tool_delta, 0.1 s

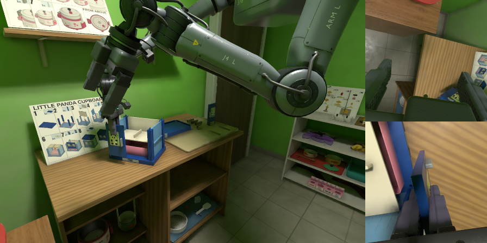R -303 326 787, 1 100 0, -27 1 -96, 14. L -193 90 429, -51 86 0, -63 -37 68, 94. Base. Camera 500, 1 33 94, 100 -2 0

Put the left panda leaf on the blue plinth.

R500495502500499500487 L500500500 B500500500
